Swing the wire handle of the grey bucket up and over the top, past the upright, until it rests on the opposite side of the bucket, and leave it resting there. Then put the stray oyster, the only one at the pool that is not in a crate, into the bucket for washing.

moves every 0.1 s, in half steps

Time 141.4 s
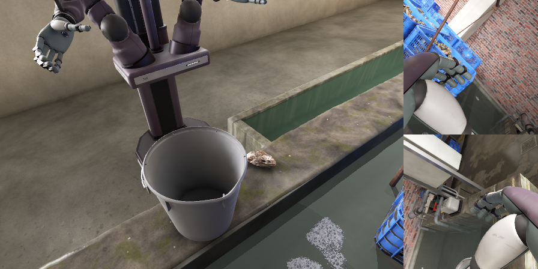C540 R411538399570512430431535437114t515476637i521609641m504609641r487610636l472611618e348485523 L533528461489508401401509512114t515524637i521391641m504391641r487390636l472389618e507475590

Rt500501500i500499500m500499500r500499500l500499500
R502500500499500504500t500511502i500488500m500488500r500488500l501490503
R504502501499500508500l501489502
R506508499498498516500t500517501i500489500m500488500r500488500l500485501
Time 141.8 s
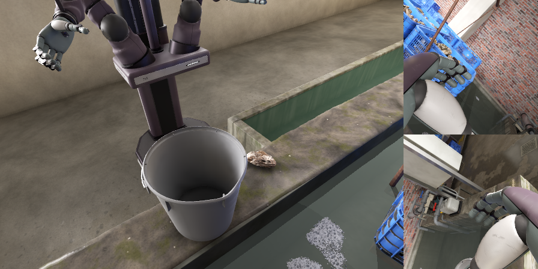C540 R411539399570513430430533437097t515486639i521598641m504598641r487599636l473600621e349485522 L533528461489508401401509512114t515524637i521391641m504391641r487390636l472389618e507475590

R508514497495498521500t500514500i500488500m500488500r500488500l500488500
R511520496494496529500t500512500i500488500m500488500r500488500l500488500 L502498502
R515526494492494537500t500505500i500489500m500489500r500489500l500495500
R515530492492494543500t500504500i500495500m500495500r500495500l500496500
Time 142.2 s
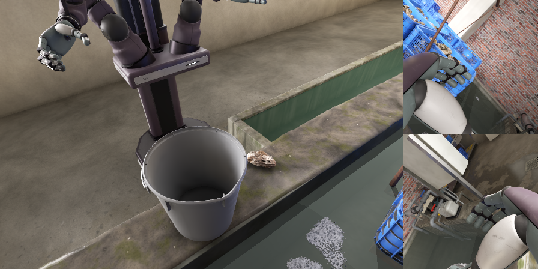C540 R413543398568523431427518434070t515499639i521584641m504585641r488585636l473587621e351483519 L533528461489508401401509512114t515524637i521391641m504391641r487390636l472389618e507475590

R517536492491492545500t500504501m500499500r500497500
R518538490491492547500t500516500i500493499m500497499
R520538491491490545500t500504500i500496499m500498499
R522538489491490545500t500512499i500491499m500494499
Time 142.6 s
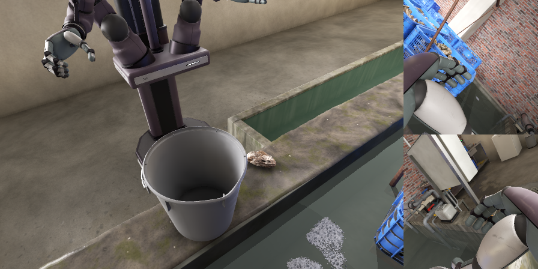C540 R416550396564538433429494430056t515509640i521579640m504582640r488583636l473586621e358479512 L533528461489508401401509512114t515524637i521391641m504391641r487390636l472389618e507475590

R522540489491488545500t500491500i500503501m500500501
R524542489491486545500
R524544491491486545500
R525546492490484543500i500502500m500501500
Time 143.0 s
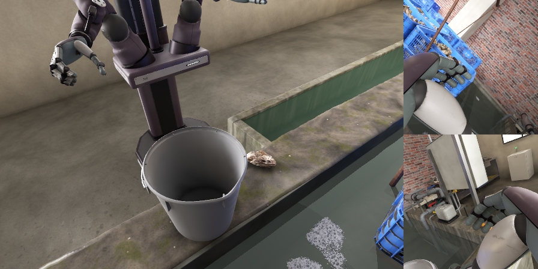C540 R420558394557551436439473425065t515502640i521582641m504582641r488583636l473586621e366476503 L533528461489508401401509512114t515524637i521391641m504391641r487390636l472389618e507475590

R528548490490484543500
R530548490490482543500
R532550491490480543500
R533552493490478541500
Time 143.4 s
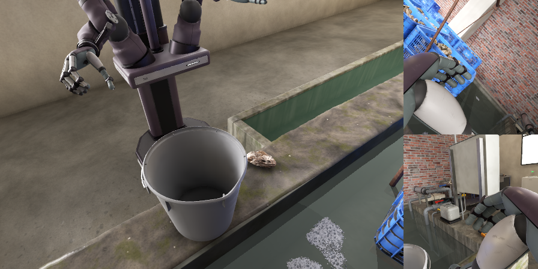C540 R424567392549561438457455422066t515502640i521582641m504582641r488583636l473586621e376475493 L533528461489508401401509512114t515524637i521391641m504391641r487390636l472389618e507475590

R535554493488478539500
R539556494486476538500
R542556492486474538500
R543558494486474538500
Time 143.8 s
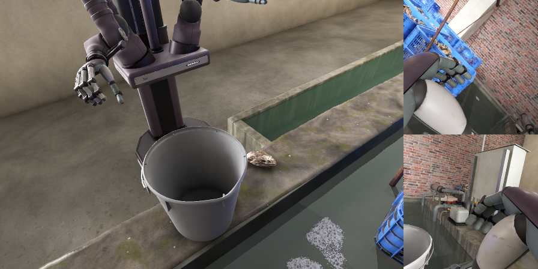C540 R431578391543568440481442421066t515501640i521582641m504582641r488583636l473586621e388476482 L533528461489508401401509512114t515524637i521391641m504391641r487390636l472389618e507475590

R545560495485474536500
R551562497483472534500
R555562498483470532500
R561564499481470530500e589548432
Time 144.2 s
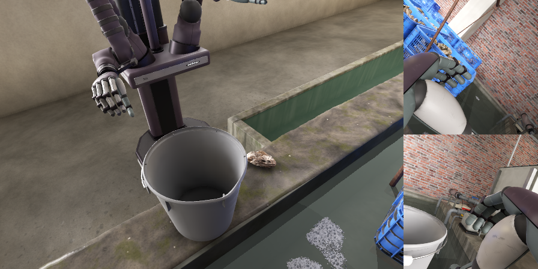C540 R439588390539570440507433426066t515501640i521582641m504582641r488583636l473586621e401481470 L534528461489508401401509512114t515524637i521391641m504391641r487390636l472389618e507475590

R564566501480468529500
R568568504476468525500
R572566505475470521500
R564558505476476513500
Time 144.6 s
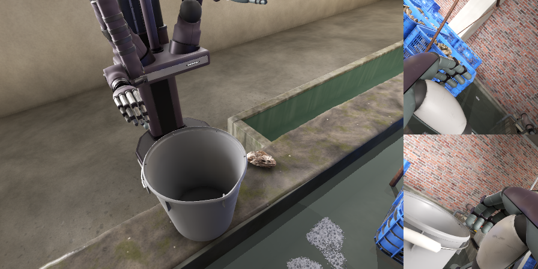C540 R451600390539568438530427439066t515501640i521582641m504582641r488583636l473586621e417492458 L534528461489508401401509512114t515524637i521391641m504391641r487390636l472389618e507475590

R550542505481482507500
R530524504
hold
R504502503498498500500
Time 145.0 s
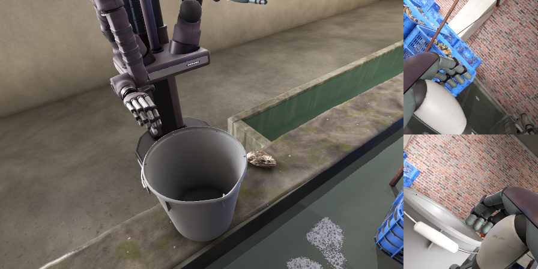C540 R456604390542565436535424446066t515501640i521582641m504582641r488583636l473586621e424499453 L534528461489508401401509512114t515524637i521391641m504391641r487390636l472389618e507475590

hold
hold
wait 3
R497496504
hold
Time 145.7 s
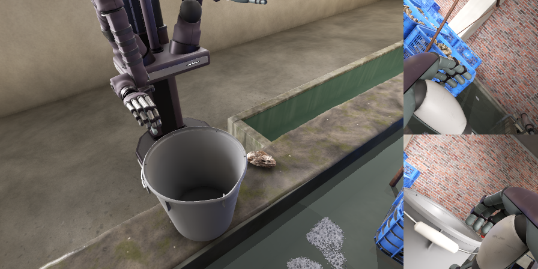C540 R456604390542564436535423446066t515501640i521582641m504582641r488583636l473586621e424500453 L534528461489508401401509512114t515524637i521391641m504391641r487390636l472389618e507475590

hold
hold
R502500500
R522510491500504500500
R541520482500508500500
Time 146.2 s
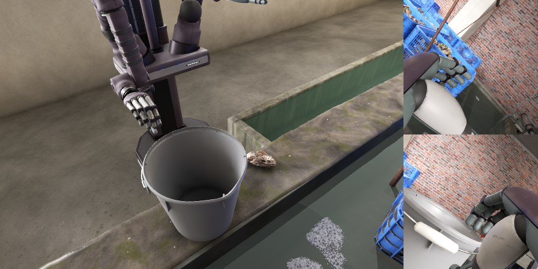C540 R457604390542564436535423446066t515501640i521582641m504582641r488583636l473586621e424500453 L533528461489508401401509512114t515524637i521391641m504391641r487390636l472389618e507475590

R553528467500508500500
R549530459500506500500
R537522457
R528510460
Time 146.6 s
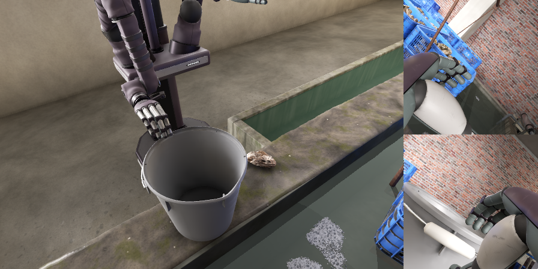C540 R465609383539564434533424445066t515501640i521582641m504582641r488583636l473586621e430506451 L534528461489508401401509512114t515524637i521391641m504391641r487390636l472389618e507475590

R519494470
R511480479
R505466491
R500456498
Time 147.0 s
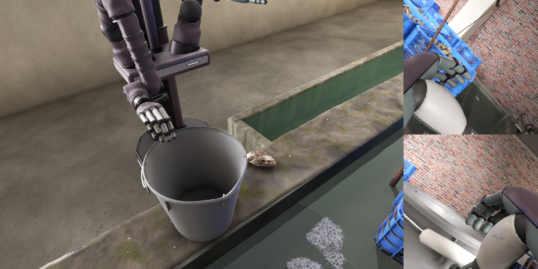C540 R468608379539564434533424445066t515501640i521582641m504582641r488583636l473586621e430505451 L534528461489508401401509512114t515524637i521391641m504391641r487390636l472389618e507475590

R500440500
R500426500
R503422494e472444542
R505430493
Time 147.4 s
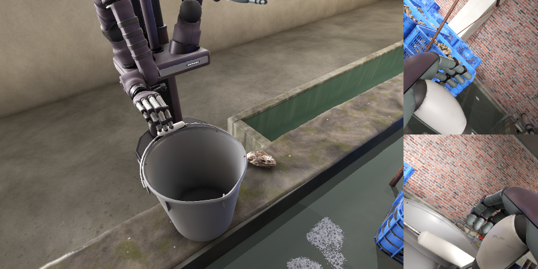C540 R468597379539564434533423445066t515501640i521582641m504582641r488583636l473586621e425496457 L534528461489508401401509512114t515524637i521391641m504391641r487390636l472389618e507475590

R505452493t500501500
R503474496
hold
hold
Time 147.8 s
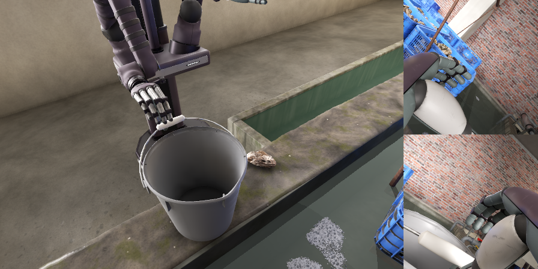C540 R469591377539565434533424445066t515501640i521582641m504582641r488583636l473586621e423492460 L534528461489508401401509512114t515524637i521391641m504391641r487390636l472389618e507475590

Rt499502499
hold
R503488492502500500500t499500500i500488500m500488500r500488500l500488500
R513470478506498503500t500504501i500497500m500499500r500494500l500494500
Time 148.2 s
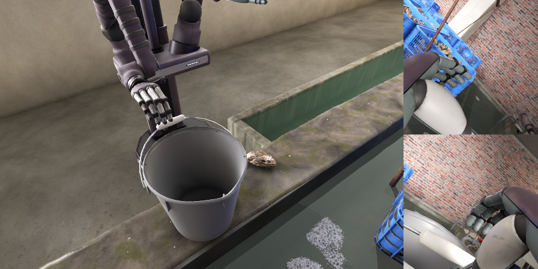C540 R469590377539565435533424444060t514502639i521576641m504576641r487577636l473579621e423492460 L534528461489508401401509512114t515524637i521391641m504391641r487390636l472389618e507475590

R525448457509496507500t501516500i500493499m500498499r500496500
R535436440517492511500t502531497i499491497m500498498
R543434427524492516500t503536493i499484495m500492497
R548438418529490520500t502525494i499488497
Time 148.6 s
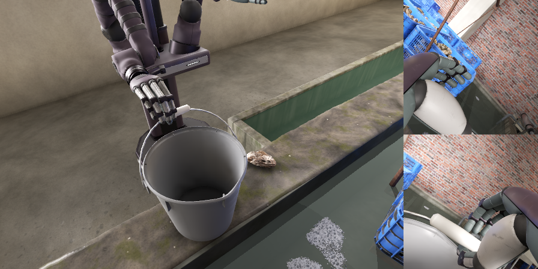C540 R474582368538572442539431439025t516529637i520566638m504574639r487577636l473580621e419488464 L534528461489508401401509512114t515524637i521391641m504391641r487390636l472389618e507475590

R554446411531490523500t502522492i500483496m500485498r500491500l500490500
R556458405529488520500t498473505i501508504m500499503r500494500l500494500
R556474405528490518500t497466506i501511504m500502503
R556492407524492518500t497462504i501515504
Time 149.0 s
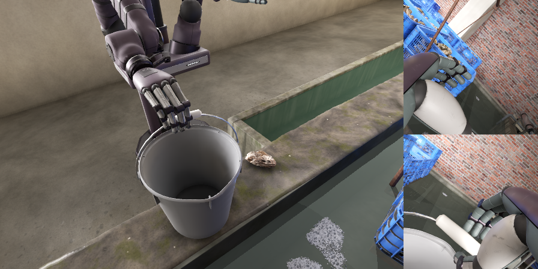C540 R485575351530587460552450431042t515512640i521569640m504569640r487570636l473573621e420490461 L534528461489508401401509512114t515524637i521391641m504391641r487390636l472389618e507475590

R548520418522496517500t499491500i500505501
R538548431518498515500t500505500i500499500
R533566438515502510500t501510500
R538572437509504507500
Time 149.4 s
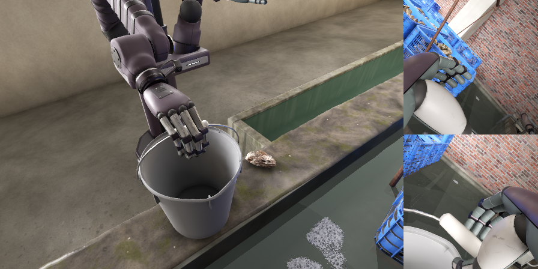C540 R491583339523593471556463426043t515512640i521570641m504570640r487571636l473574621e425503451 L534528461489508401401509512114t515524637i521391641m504391641r487390636l472389618e507475590

R542570435507506505500
R542570437505506505500t500501500
R534570444506508503500
R527574455504508503500
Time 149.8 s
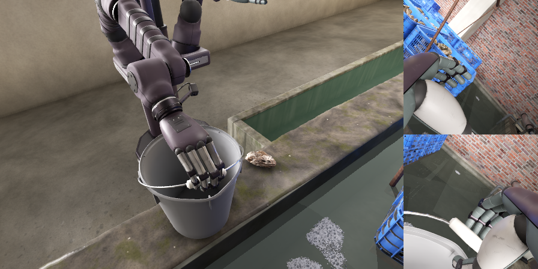C540 R498596329519595474555468423041t515514640i521570641m504570640r487571636l473574621e433521442 L534528461489508401401509512114t515524637i521391641m504391641r487390636l472389618e507475590

R521572469502508502500
R513566480
R508558487500504500500
R505550491
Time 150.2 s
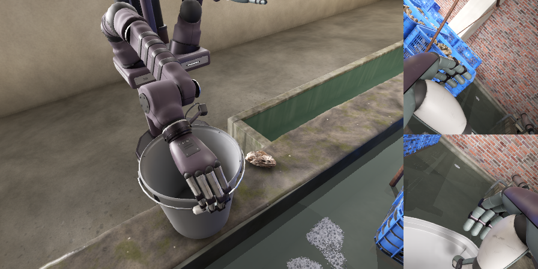C540 R500607325517595475552469420041t515514640i521570641m504570640r487571636l473574621e438535439 L534528461489508401401509512114t515524637i521391641m504391641r487390636l472389618e507475591

R503546494498502500500
R500544498498502500500
R500536500 L498498502
hold
